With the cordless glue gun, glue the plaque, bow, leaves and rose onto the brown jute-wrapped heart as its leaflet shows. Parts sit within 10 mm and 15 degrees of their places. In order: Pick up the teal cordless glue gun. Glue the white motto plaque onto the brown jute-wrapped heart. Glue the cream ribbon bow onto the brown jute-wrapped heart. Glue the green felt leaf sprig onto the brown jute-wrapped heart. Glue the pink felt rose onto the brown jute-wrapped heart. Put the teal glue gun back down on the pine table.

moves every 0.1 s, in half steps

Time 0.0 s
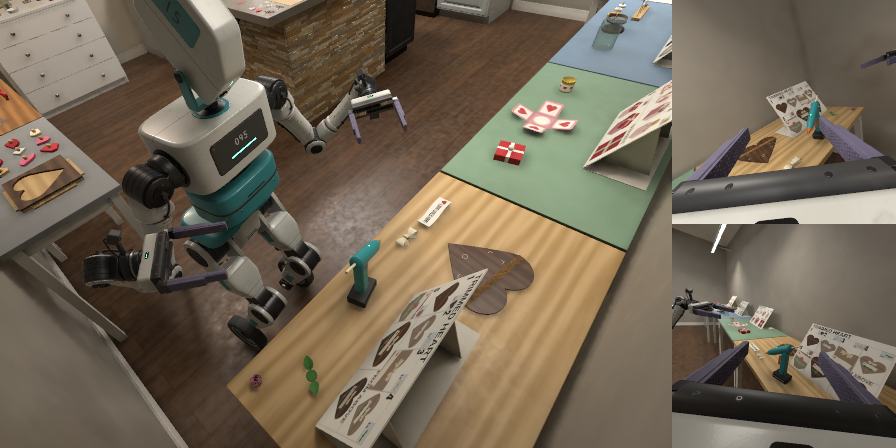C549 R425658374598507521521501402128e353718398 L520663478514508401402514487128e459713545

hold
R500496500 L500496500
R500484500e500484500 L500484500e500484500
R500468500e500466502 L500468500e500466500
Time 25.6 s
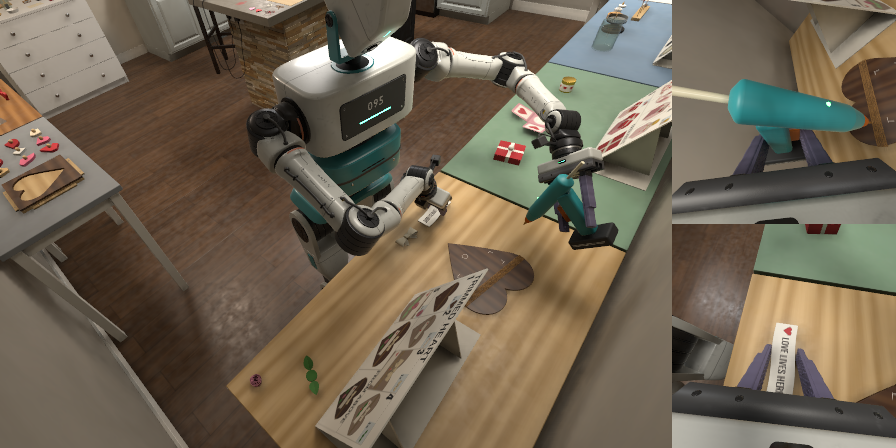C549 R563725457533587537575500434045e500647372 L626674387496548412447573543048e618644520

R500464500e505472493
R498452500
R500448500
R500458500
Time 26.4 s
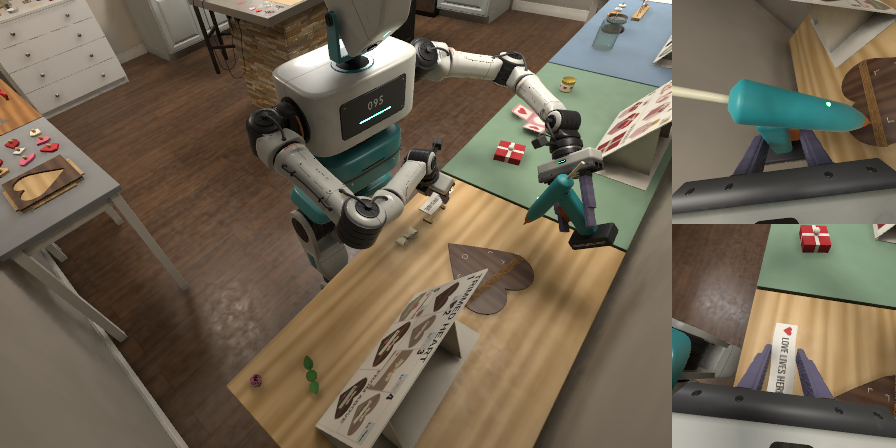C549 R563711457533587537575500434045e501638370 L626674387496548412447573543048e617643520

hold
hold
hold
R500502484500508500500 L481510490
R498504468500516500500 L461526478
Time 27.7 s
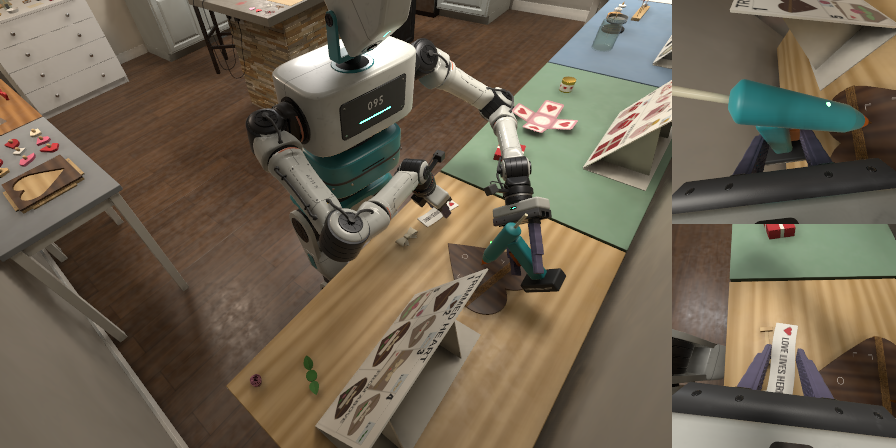C549 R563712444540587530559500419045e493640364 L598698371496547412448574542048e610665506

L491544495
L498536498
L498522502
hold
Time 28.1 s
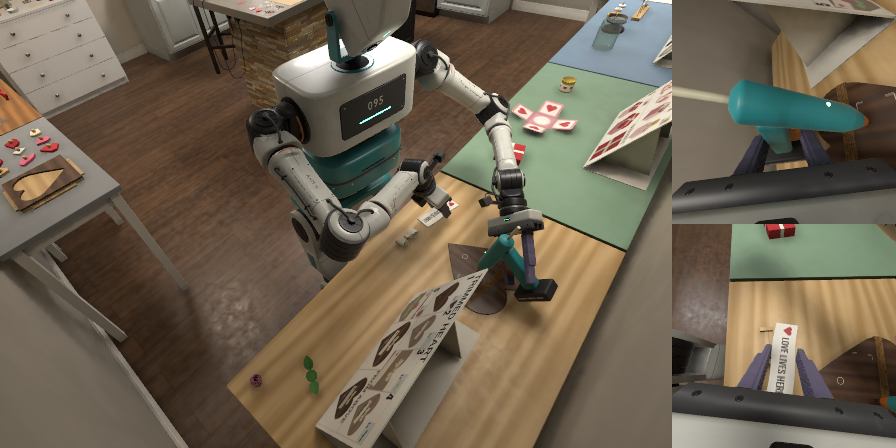C549 R563713444540587530559500419045e493640364 L597706371495547412448574542048e607668505

hold
L502498500500500498490
L502498500500500498490
L500498500500500500490
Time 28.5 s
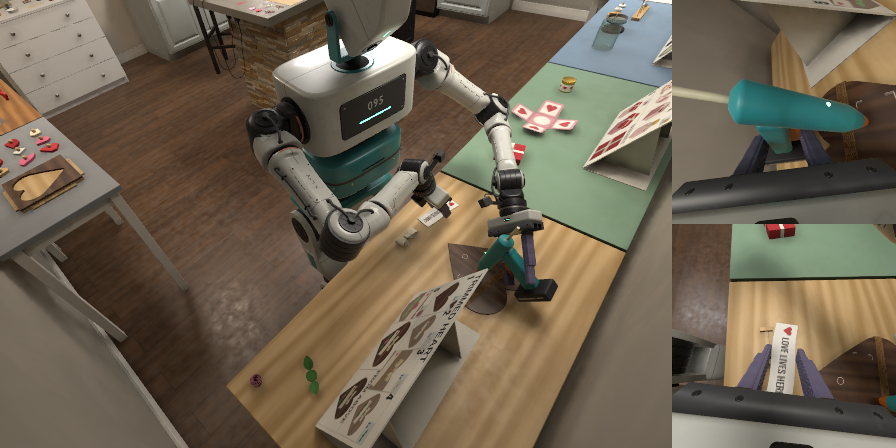C549 R563713444540587530559500419045e493640364 L597706371496547412449574542041e607668505

hold
L500496500500500500490
L500498502500500500490
L500498502500500500490
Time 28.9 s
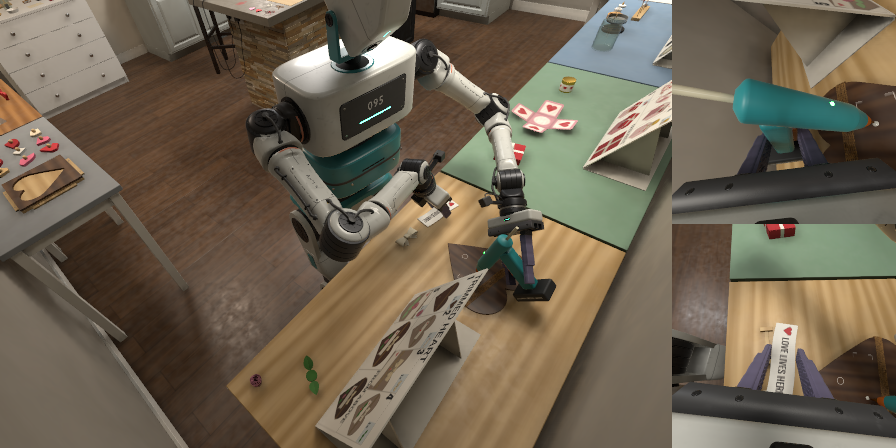C549 R563712444540587530559500419045e493640364 L597706371495547412448574543040e607668505

hold
hold
L507498505
L515498510
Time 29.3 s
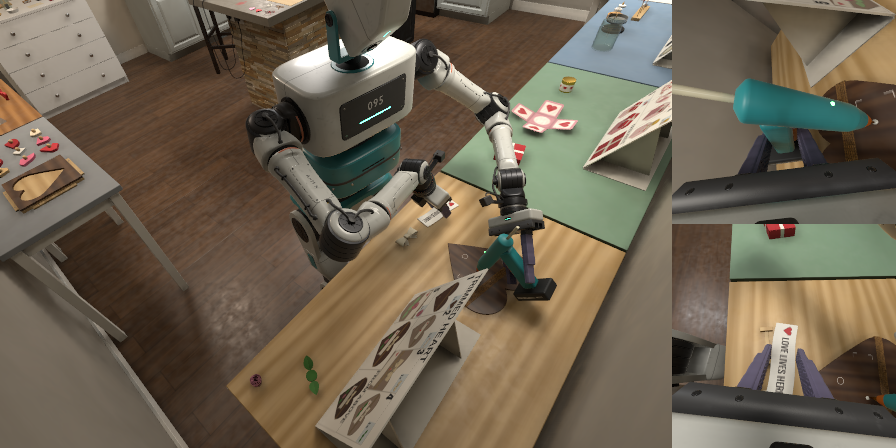C549 R563712444540587530559500419045e493640364 L598706372495547412448574543040e608668505

L520498514
L518498514
L518500514
L517498512
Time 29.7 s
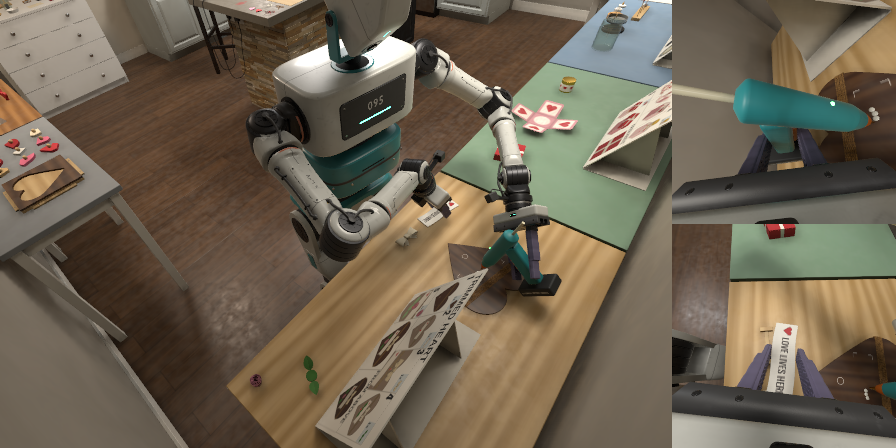C549 R563713444540587530559500419045e493640364 L602706374495547412448574543040e610664508

L520498514
L518498514
L518498514
L519498512
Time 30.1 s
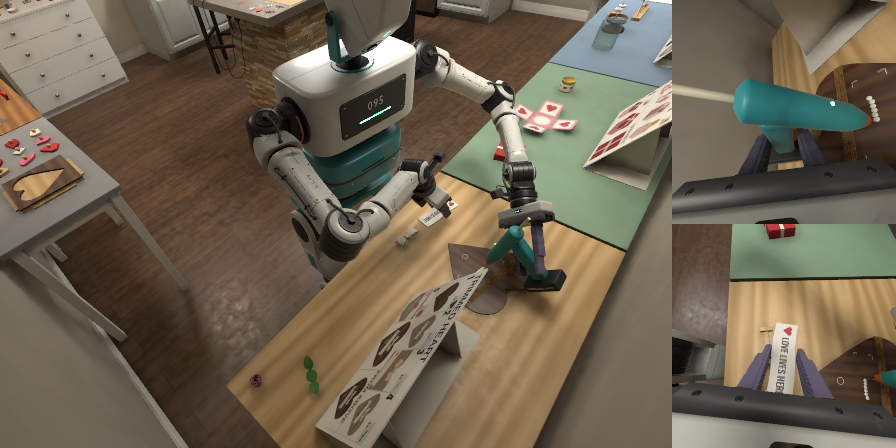C549 R563713444540587530559500419045e493640364 L607706377495547412448574543040e612661511

L519500512
L515500512500500500510
L509498509500500500509
L504498504
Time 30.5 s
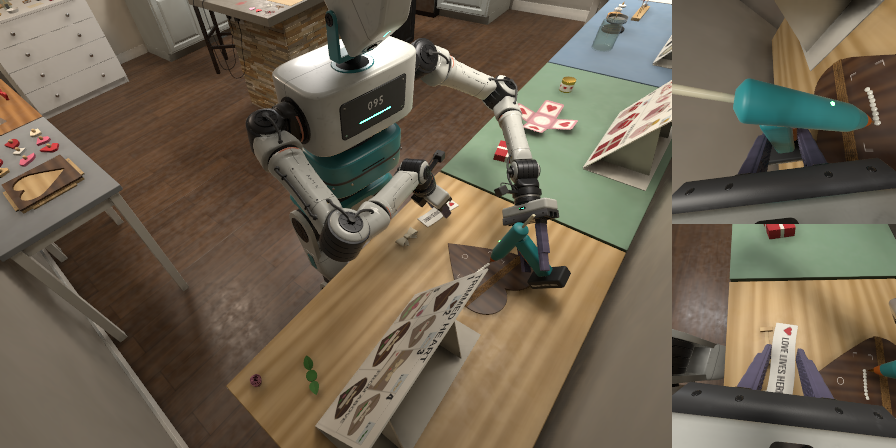C549 R563713444540587530559500419045e493640364 L609706380495547412448574543040e613658512

hold
hold
L498498500500500500497
hold
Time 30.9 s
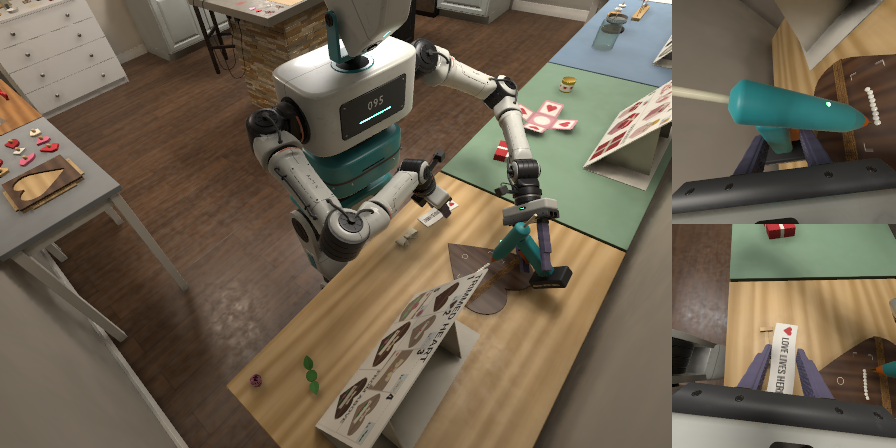C549 R563713444540587530559500419045e493640364 L609706379495547412448574543048e613658512

hold
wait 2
R512502479 L500478502
R525504455e491482489 L505454506
R537504434 L518434518
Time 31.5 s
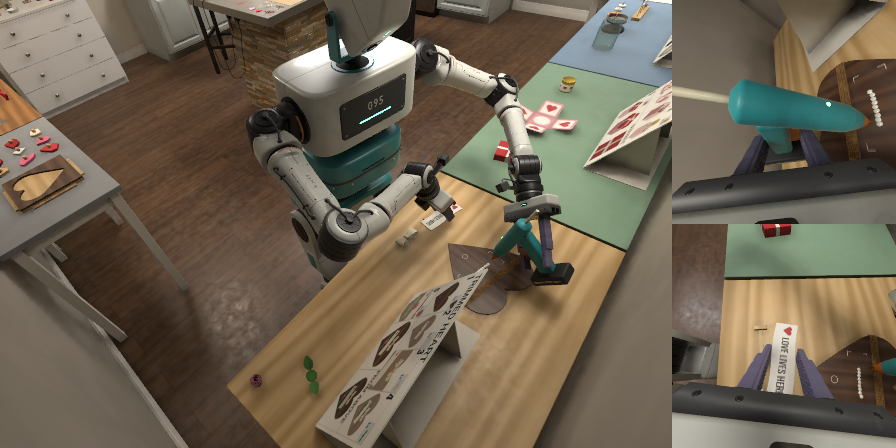C549 R566713439540587530559500419045e492638363 L610701380495547412448574543048e614656513

R545506417 L532428533
R554508402 L543434548
R559510395 L552444557
R559510395 L557448562
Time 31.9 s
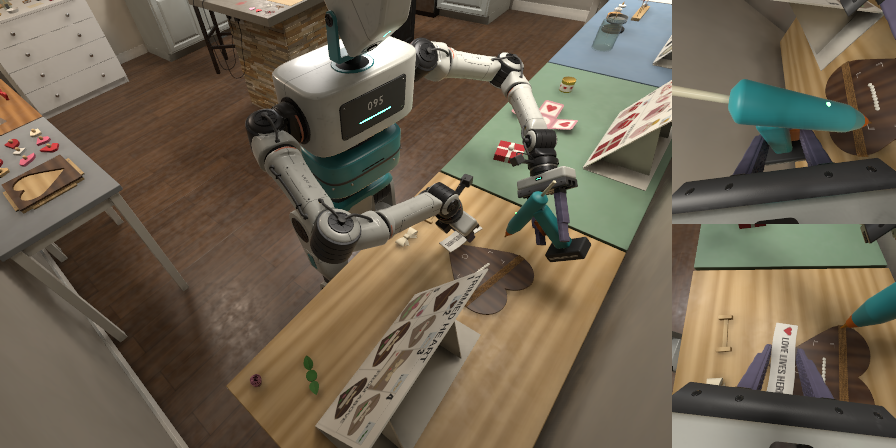C549 R577715418540587530559501419045e488636360 L619687390495548412448574543048e617643523

R554512402 L557450562
R542524425 L555452558
R529536449 L550458553
R513542474 L539466540
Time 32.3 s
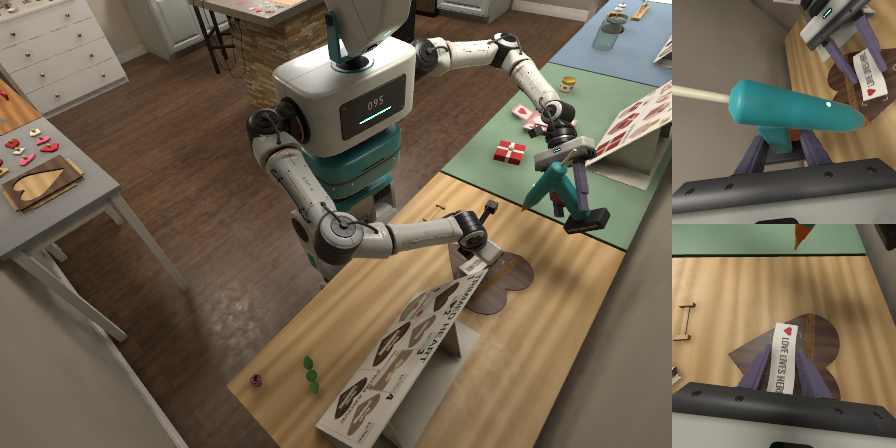C549 R587720401540587530559501419045e490641362 L631677403495547412448574543048e615634534

R503538494 L525476527
R500528500 L514486515498498498500
R498518500
L500500500500500500500
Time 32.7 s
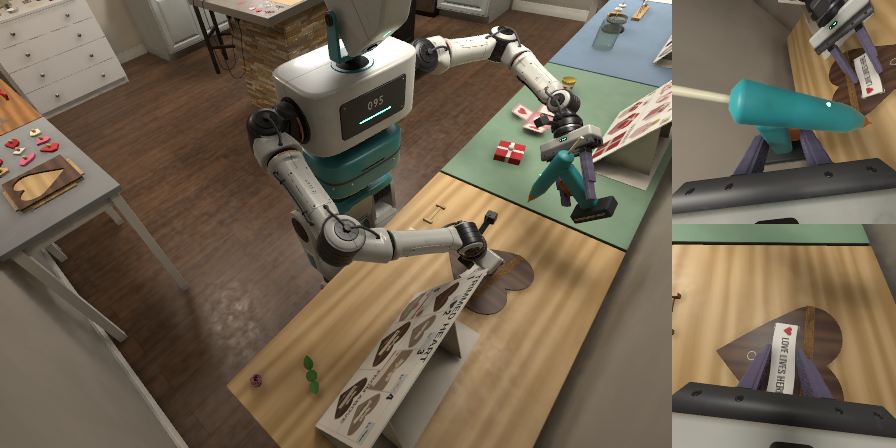C549 R587726400541586530559500419045e490644364 L634673407496547412448575542048e614631537

hold
L500498500
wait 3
R500500500500500500510
R500500500500500500505
hold
hold
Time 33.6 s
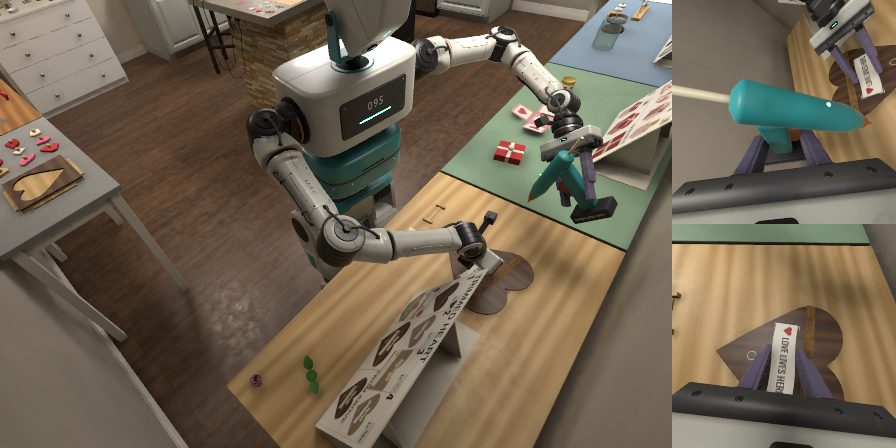C549 R587726400541586530559500419045e490644364 L634673407496547412448574542048e614632537

hold
hold
R500496500
R500478502
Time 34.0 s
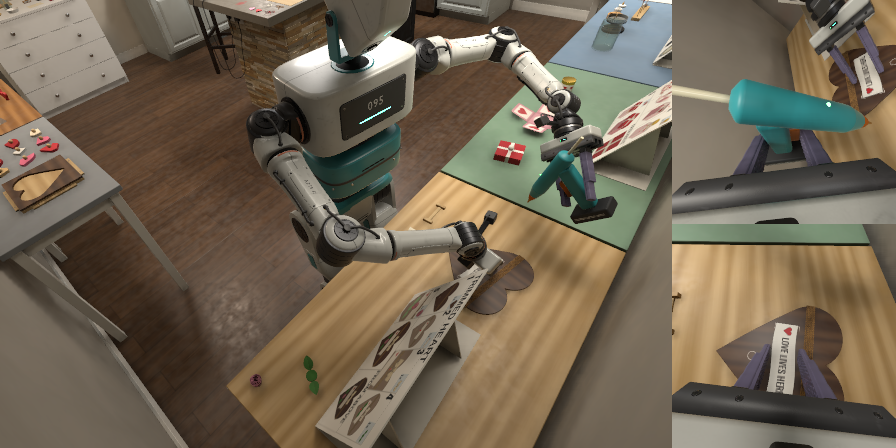C549 R587726400540586530559500419050e490644364 L634674407496547412448574542048e614632537

R498458502500500500540
R490456505500494500540
R481464512500484500540
R468474524500470500540
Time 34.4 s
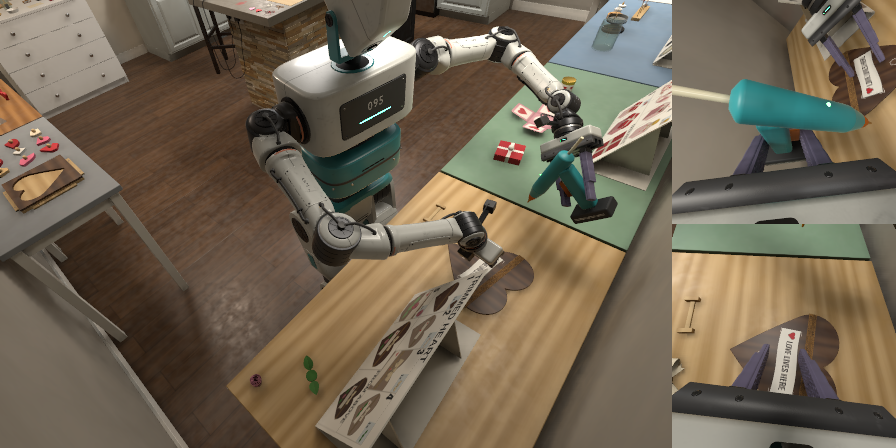C549 R584717402538586533566500425065e489640361 L634673407496547412448574542048e614632537

R459482533500456500540
R450486538500448502530
R442486541500444502500
R438488541500444500500
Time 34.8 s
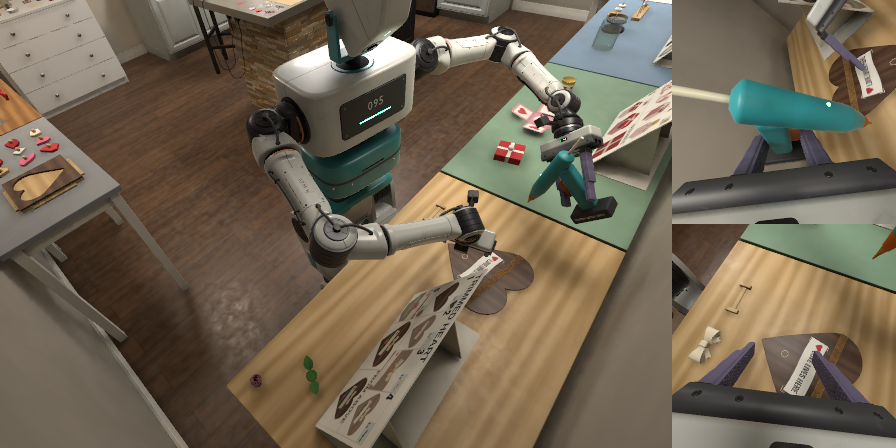C549 R572714410522587545590500456106e487640360 L634674407496547412448574542048e614632537

R438488541502444500500
R440488539502442502500
R440488539500442502500
R440488537500442500500e517488506
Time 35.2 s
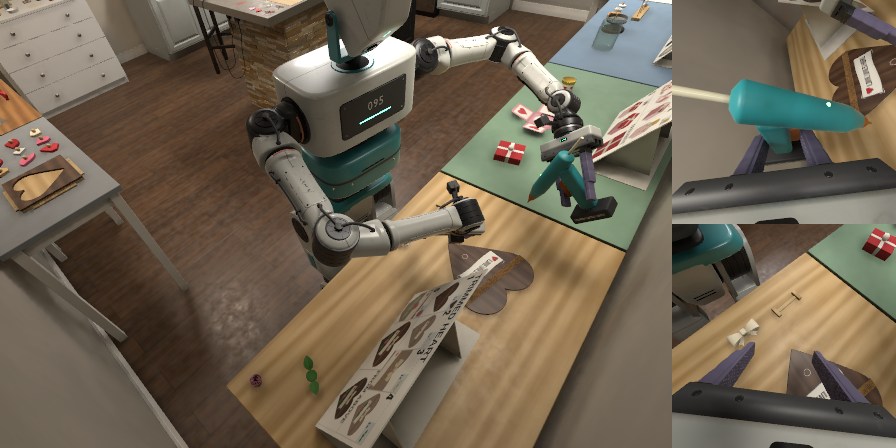C549 R559711419501587550600500499106e488640361 L634674407496547412448574542048e614632537

R437488535500442500500
R434490537500444500500
R432490540500444502500
R437496535500444502500
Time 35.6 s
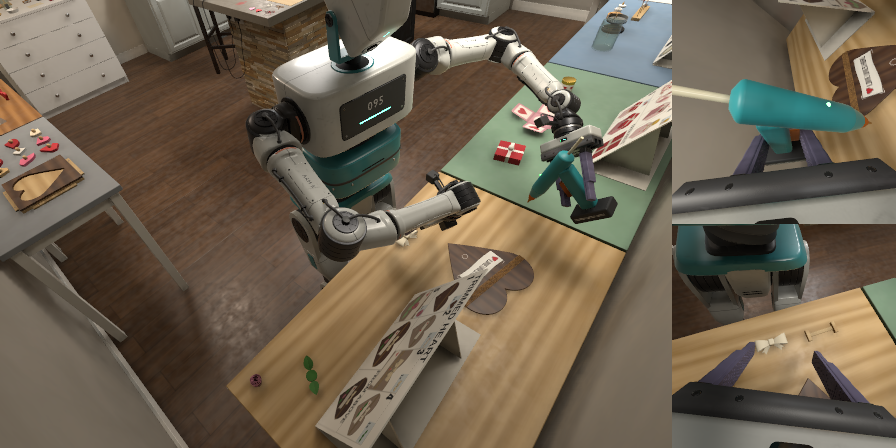C549 R544709427479587546591500542106e492638363 L634673406496547412448574542048e614632537

R447504528500446500500
R460512519500454500500
R471516515500466502500
R483522510500482502500
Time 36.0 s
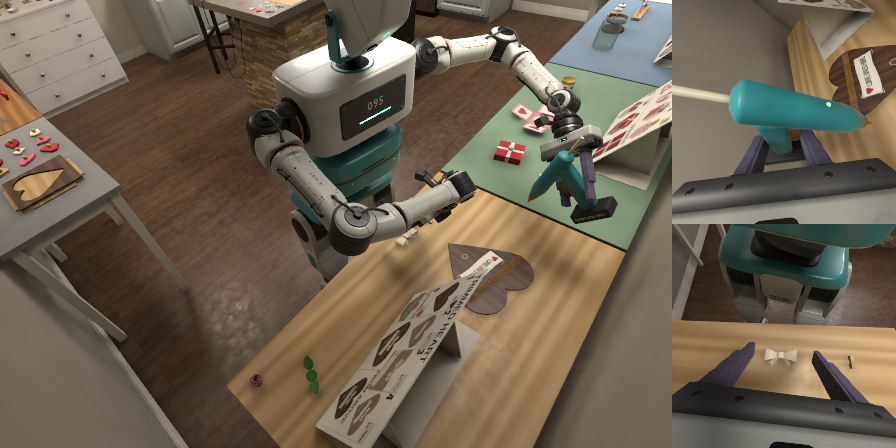C549 R536712432466586537574500568106e497639366 L634674407496547412448574542048e614632537

R492526505500494500500
R496522500
R498512500
R500506500
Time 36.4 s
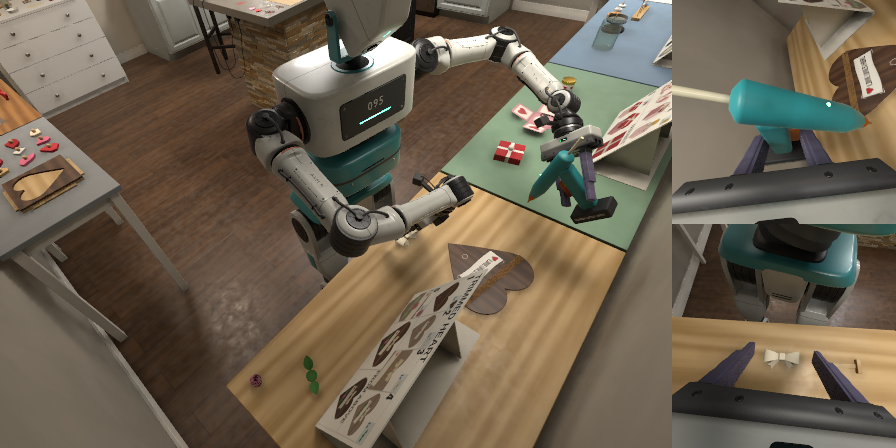C549 R536716432466586537573500569106e497641367 L634673407496547412448574542048e614632537

hold
hold
hold
R496518504500496500500
R493536507500492500500
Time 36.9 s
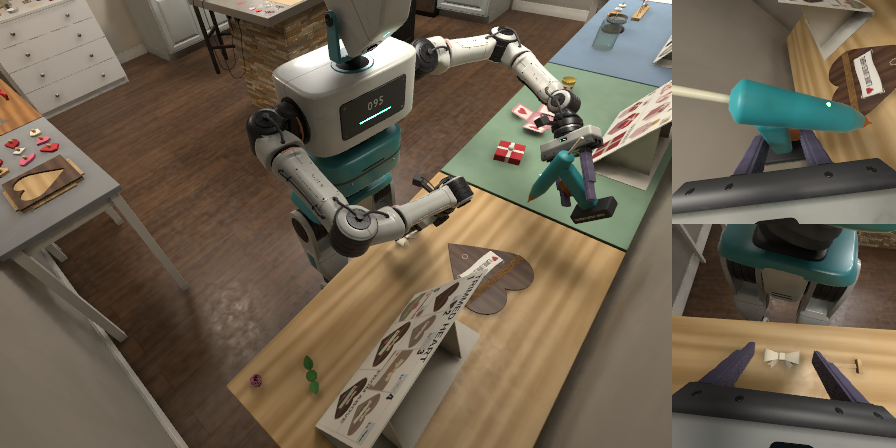C549 R535717432465586536572500569106e497642368 L634673407496547412448574542048e614632537

R493540507500492500500
R494536505
R496532500
R498526500
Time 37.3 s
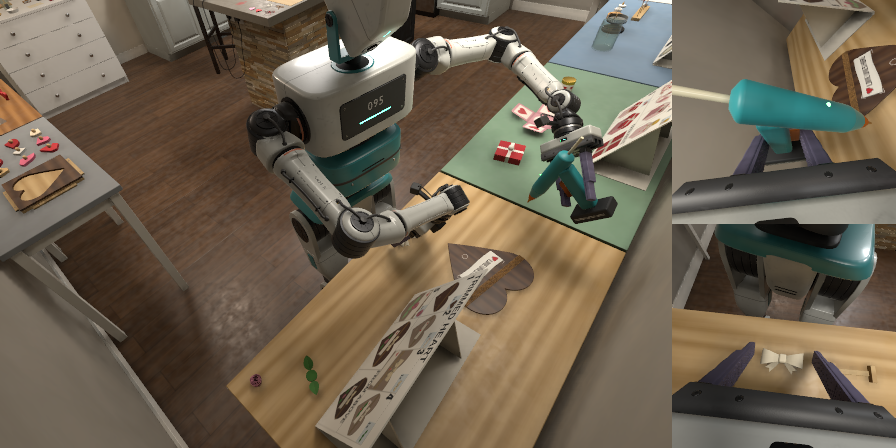C549 R534726433464586535569500572106e498647370 L634674407496547412448574542048e614632537

R500514502
R500504500
hold
R500500500498498500460
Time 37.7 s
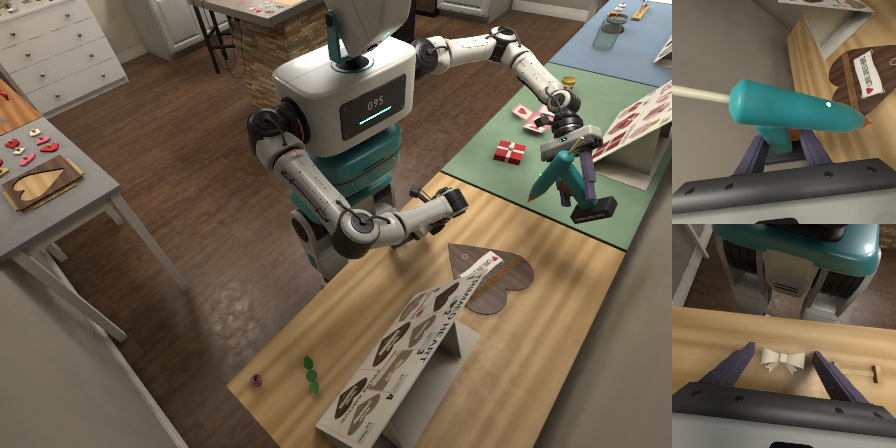C549 R534728433464586535569500572106e498648371 L634673406496547412448574542048e614632537

R500500500498498500460
R500500500500500500460
hold
R500500500500500500460
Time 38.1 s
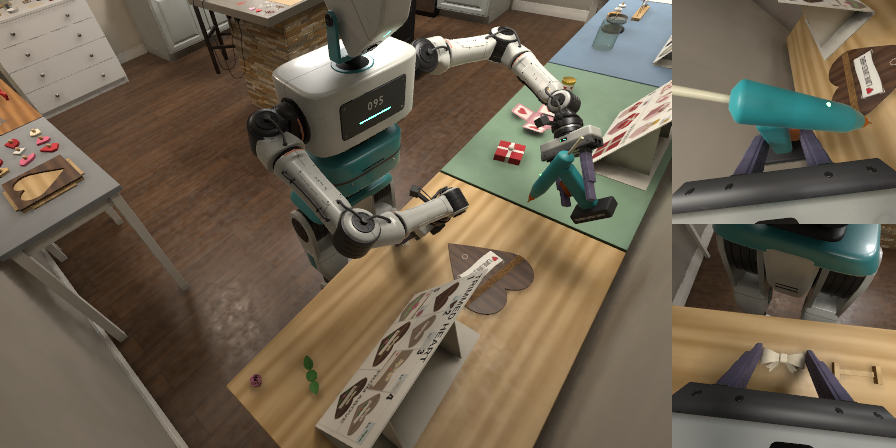C549 R534728433464587535569500572077e498647371 L634674406496547412448574542048e614632537

hold
R500496500
R500482500
R500464500
